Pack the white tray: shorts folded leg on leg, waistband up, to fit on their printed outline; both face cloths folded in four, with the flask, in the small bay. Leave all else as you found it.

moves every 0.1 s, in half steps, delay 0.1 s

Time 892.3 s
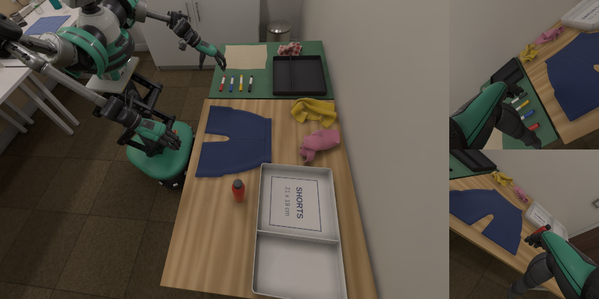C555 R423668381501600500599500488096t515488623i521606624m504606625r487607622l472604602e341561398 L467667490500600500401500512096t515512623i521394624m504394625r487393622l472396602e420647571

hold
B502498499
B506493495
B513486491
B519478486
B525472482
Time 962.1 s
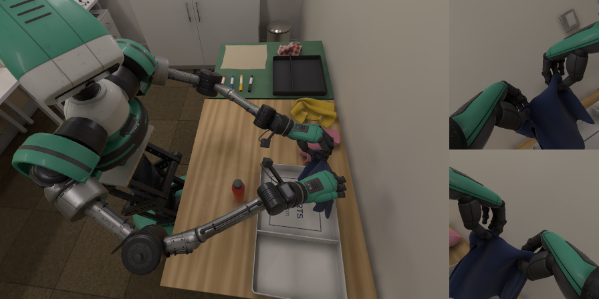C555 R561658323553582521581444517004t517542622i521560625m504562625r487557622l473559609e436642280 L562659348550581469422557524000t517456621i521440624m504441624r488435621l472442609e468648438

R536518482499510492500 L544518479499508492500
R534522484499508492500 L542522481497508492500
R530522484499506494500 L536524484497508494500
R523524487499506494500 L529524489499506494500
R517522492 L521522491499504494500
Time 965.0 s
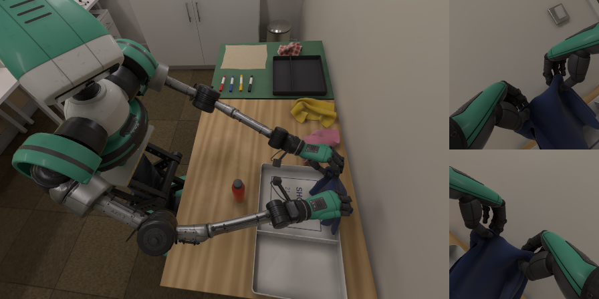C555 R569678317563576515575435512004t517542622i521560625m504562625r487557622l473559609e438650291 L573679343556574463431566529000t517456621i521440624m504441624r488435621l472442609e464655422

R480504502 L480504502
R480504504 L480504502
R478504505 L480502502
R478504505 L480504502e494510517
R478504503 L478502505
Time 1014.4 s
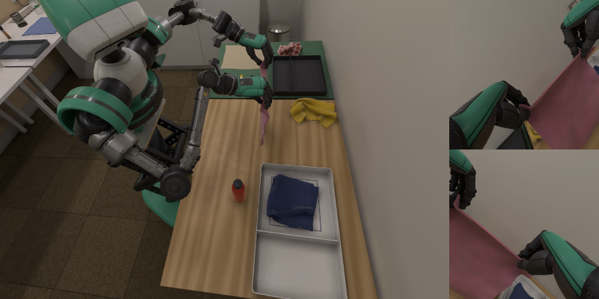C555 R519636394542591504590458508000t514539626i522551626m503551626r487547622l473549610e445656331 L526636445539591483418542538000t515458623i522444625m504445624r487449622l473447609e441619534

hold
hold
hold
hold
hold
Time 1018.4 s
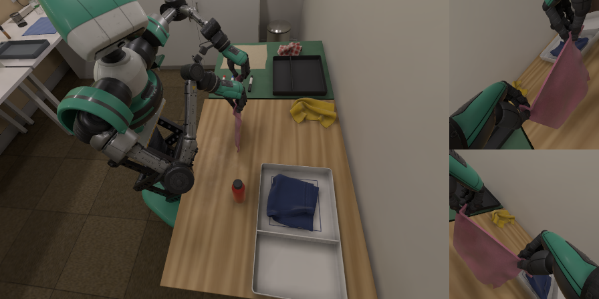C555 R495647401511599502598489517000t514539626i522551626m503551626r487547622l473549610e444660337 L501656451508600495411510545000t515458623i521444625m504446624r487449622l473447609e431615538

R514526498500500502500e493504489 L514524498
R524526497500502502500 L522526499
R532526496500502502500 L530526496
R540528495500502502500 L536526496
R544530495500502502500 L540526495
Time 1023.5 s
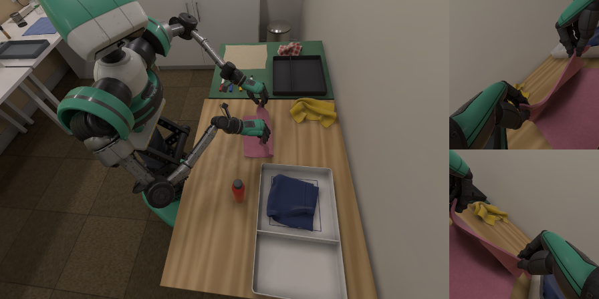C555 R519693399540591504591460508000t514539626i522551626m503551626r487547622l473549610e420675331 L523695449537591484417541538000t515458623i521444625m504446625r487449622l473447609e436636533

R472524501501500488500 L474518503495500489500
R472524501501500488500 L474518503495500489500
R474524501503500488500 L476518501495500489500
R474524503503500488500 L478520501495500489500
R474526503501500488500 L478522501495500489500
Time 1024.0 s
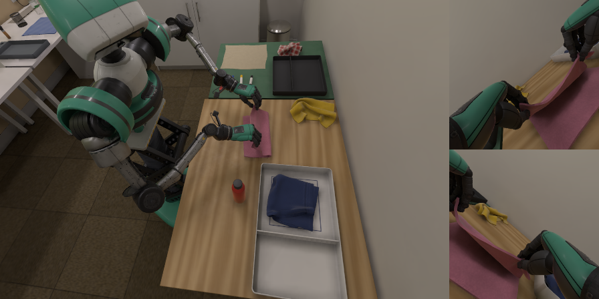C555 R512699400551586505586449508000t514539626i522551626m503551626r487547622l473549610e410678329 L517700450546586479422551536000t515458623i521444625m504445625r487449622l473447609e430638534

R476528501501500490500 L478522503495500489500
R478528501501500490500 L480522502495500491500
R478528503501500488500 L482524502497500490500
R478530503501500488500 L480526500497500490500
R480530500503500490500 L480526500495500489500e491516495
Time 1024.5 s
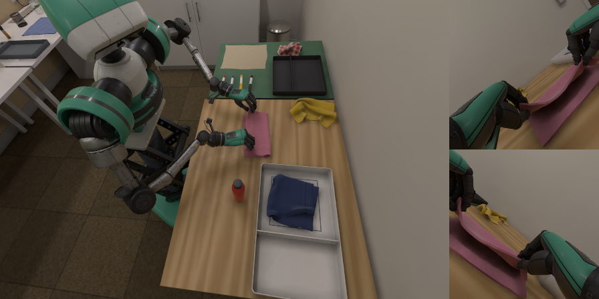C555 R506705400559581505581441508000t514539626i522551626m503551626r487547622l473549610e403680330 L512706450553581476426558534000t515458623i522444625m504445625r487449622l473447609e426642534

R482530500503500490500 L484526502495500491500
R488520501 L490516501497500494500
hold
hold
hold
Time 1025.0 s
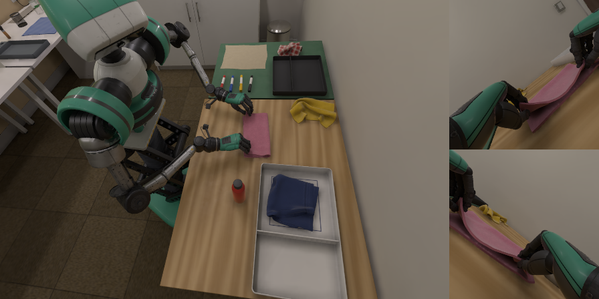C555 R503711401564577506576436507000t514539626i522551626m503551626r487547622l473549610e398681331 L508711451558577473430564532000t515458623i522444625m504445625r487449622l473447609e425645533

Rt502520493i498490496
Rt502515495i498493497m501497498r500502500l500502500 Lt501496499i499504499m500500499r500497500l499497500
Rt501503498i499502499m501504499r500508500l499507500 Lt500504501i499500500m500497501r500493500l500494500
R498498498m501501499r500505500l499505500 Lt500508502i500498500m500496501r500492500
Rt502498499i500508500m501506500r500508500l499509500 L498498500t500511502i500495500m500494501r500492500l500492500
R498498498t502503498i500506500m500502500r500502500l500503500 L496498502t500507501i500497500m500497500r500497500l500496500
R496498500t502497498i500511497m500507500r500507500l500506500 Lt500506500i500494500m500495500r500494500l500493500
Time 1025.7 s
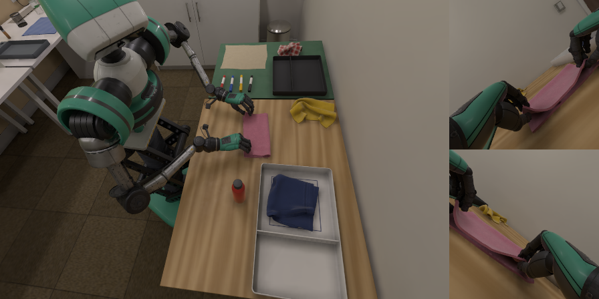C555 R503711400564577506576436507003t515538625i521555626m504556625r487555622l472558609e397681330 L508710451558577473430564532013t515467625i521440625m504439626r487440622l472438609e424644533

R496498498t501499499i500504499m500502500r500502500l501502500 L498498502t500501500i500498500m500499500r500498500l500497500
R496498498t500493500i500506500m500506500r500507500l500507500e503496494 L496498500500498498500t500505500i500495500m500495500r500494500l500494500
R496498498t500494501 L496498500t500502500i500498500m500498500r500498500l500498500
R492498499t500490501i500507501m500509500r500509500l500508500 L492498501t500504500i500496500m500496500r500496500l500496500
R484498500t500496500i500502500m500503500r500503500l500503500 L487498506500500502500t500501500i500498500m500498500r500499500l500498500
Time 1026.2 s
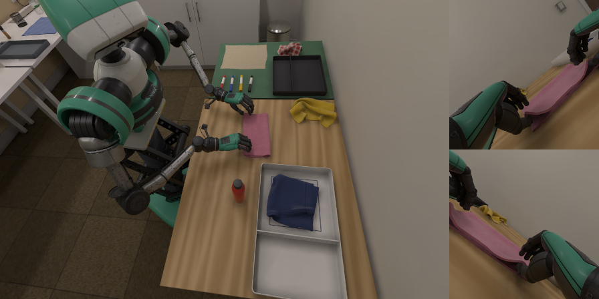C555 R501710400564577506576436507018t515530624i521564625m504563625r487564622l472566610e397680329 L507710451559576474430565532022t515472625i521435625m504435625r487434622l472433609e424644533

R478496499t500494500i500505500m500506500r500506500l500506500 L479498507500498502500t500503500i500497500m500497500r500497500l500497500
R471496497t500498500i500501500m500502500r500502500l500503500 L475496507500498502500
R470496498t500495500i500505500m500505500r500505500l500506500 L473496507500498502500i500498500m500498500r500498500l500498500
R471496497t500497500i500502500m500502500l500503500 L475494507500498502500t500502500m500498500r500498500l500498500
R480494498t500496500i500504500m500504500r500504500l500504500 L478496505502496504500i500499500
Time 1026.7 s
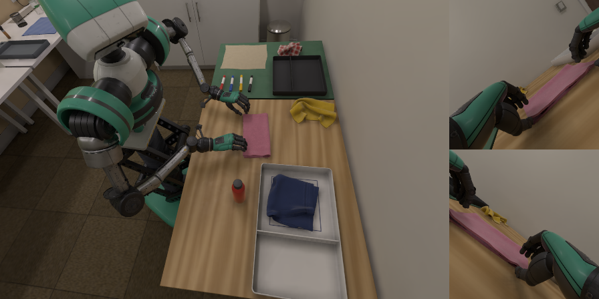C555 R494709400564577506576436507031t515524624i521570625m504570625r487570622l472573610e392679327 L501709453558578475429563531028t515475625i521431625m504431625r487431622l472429609e423640535

R486492500 L486494504502496504500t500502500i500499500r500498500l500498500
R492488501498496502500t500496500i500504500m500504500r500504500l500504500 L496488502503496508500i500499500m500499500l500499500
R498480500498492504500m500502500r500502500l500502500 L502482500503496510500t501502500i500498500m500499500l500498500
R504470502499488508500t500496500i500504500m500504500r500504500l500504500 L508474497506496515500m500499500r500499500l500499500
R504464503499484510500i500502500m500502500r500502500l500502500 L510468497508494519500i500498500m500498500r500499500l500498500
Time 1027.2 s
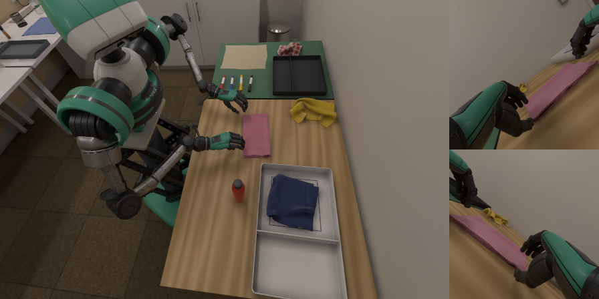C555 R492705400561579509578438511040t515519624i521574625m504574625r487575622l472577610e393678324 L500706454552583480423556529032t515477624i521429625m504430626r487429622l472427609e423635537

R505460505497480512500t500496500i500504500m500504500r500504500l500504500 L510464497509494521500t500501500l500499500
R503462506496476515500t500498500i500502500m500502500r500502500l500502500 L512464497509496521500t500501500i500499500r500499500l500499500
R503468508496474515500t500496500i500504500m500504500r500504500l500504500 L514466498509496521500
R505478507496476515500t500498500i500502500m500502500r500502500l500502500 L514470498506498519500
R507488507495476513500t500497500i500503500m500503500r500503500l500503500 L514474498504498516500
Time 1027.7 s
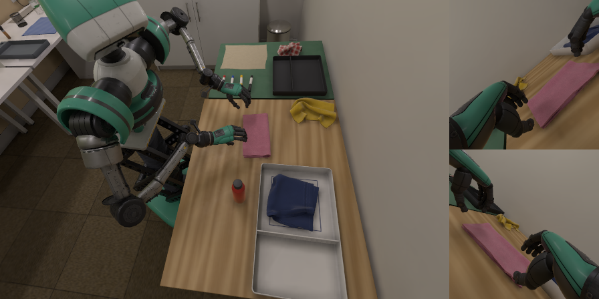C555 R493697402550585516580448528048t515515624i521579625m504579625r487579622l472582610e400672316 L502698453538592487413540529035t515478624i521428625m504428626r487428622l472426609e426631537

R507494507495478513500t500498500 L514478498503500512500t500501500i500499500m500499500r500499500l500499500
R507498507495478513500t500498500r500502500 L514480498503500512500
R509500509495476511500i500501500m500501500e548464478 L516480500503500512500
R511500509495476511500 L518482500505500509500
R513500510493476511500t500499500i500501500m500501500r500501500l500501500 L518482500505500509500t500501500
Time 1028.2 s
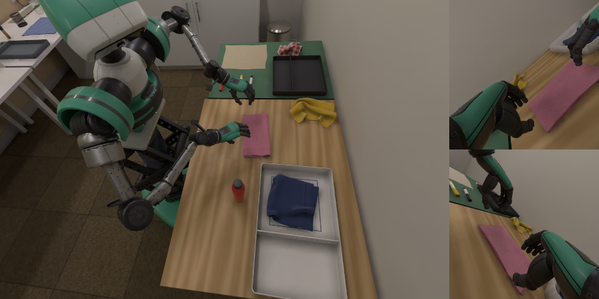C555 R495696404535591522577459549053t515513624i521581625m504581625r487582622l472584610e415662309 L506692453527596491409528530037t515479624i521427625m504427626r487427622l472425609e430629537

R513500510493476511500 L520482500503500510500
R514500512493476511500t500498500i500501500m500501500r500501500 L522480499503500510500
R516500512493476509500i500501500m500501500 L522482499503500510500
R518500512493474509500i500501500m500501500r500501500l500501500 L524482501503500510500m500499500r500499500l500499500
R520500514491474509500i500501500 L526484501503500508500
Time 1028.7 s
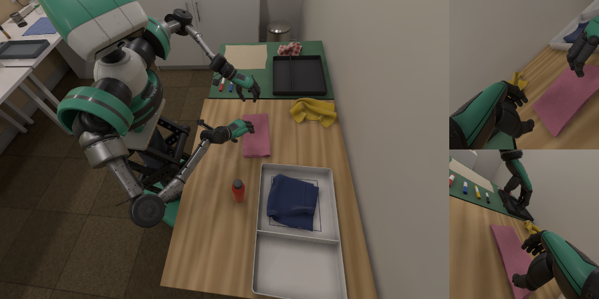C555 R499697408522595521567469568056t515511624i521582625m504582625r487583622l472585610e427653308 L512687453518598494407519531037t515479624i521427625m504427626r487427622l472425609e434632535

R520500516491474509500i500501500m500501500r500501500 L526484501503500508500
R520502516491474509500 L526484499503500508500
R522504516491472507500t500499500i500501500m500501500r500501500 L526484499503500508500
R524504515491472507500 L528486501503500506500
R524504517491472507500t500498500i500501500m500501500r500501500l500501500 L530488500503500506500t500501500i500499500
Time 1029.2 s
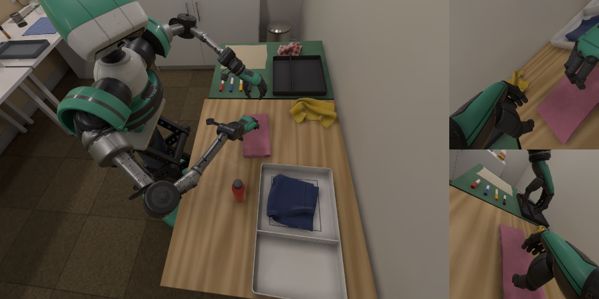C555 R504698412510598517550481585058t515510624i521583625m504583625r487584622l472586610e441644314 L519683453511599496406512531038t515479624i521427625m504426626r487426622l472424609e439635532

R524504519491472505500 L532488500
R526506519488470503500i500501500m500501500r500501500l500501500 L532490502500500504500
R526508519488470503500m500501500 L532492502500500504500
R528508519488470503500i500501500m500501500r500501500l500501500 L532492502r500499500l500499500
R529508521488470503500 L534494502
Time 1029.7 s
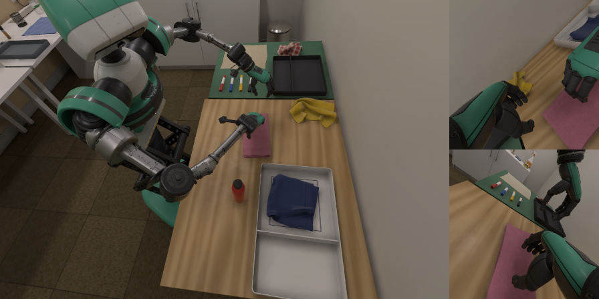C555 R510700416503600509528490595060t515509624i521584625m504585625r487585622l472587610e449642323 L526681453507600497405508532039t515480624i521426625m504426626r487426622l472424609e443638528

R527508521490470501500e534490562 L532494500500500500500
R516506512494480501500 L520496500
R506500503
hold
hold
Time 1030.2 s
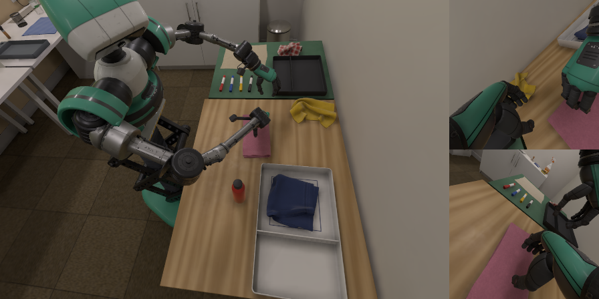C555 R515701419500600504511496599061t515509624i521585625m504585625r487585622l472588610e456641335 L532680453507600497405507532039t515480624i521426625m504426626r487425622l472423609e447640525

hold
hold
R500502500
hold
hold
hold
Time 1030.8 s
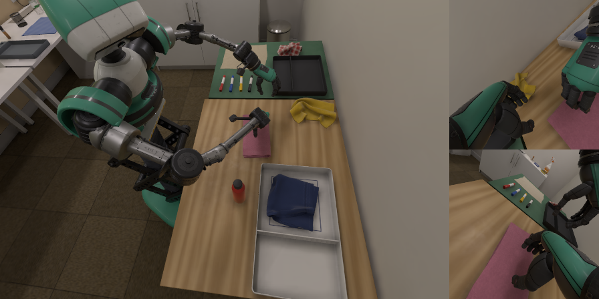C555 R515701419500600504511496599061t515509624i521585625m504585625r487585622l472588610e456641335 L532680453507600497405507532039t515480624i521426625m504426626r487425622l472423609e447640525

R500506502
R500514502498498500500
R500516502498496500500
R500516504
R502516504500498498500
R500516504500496498500
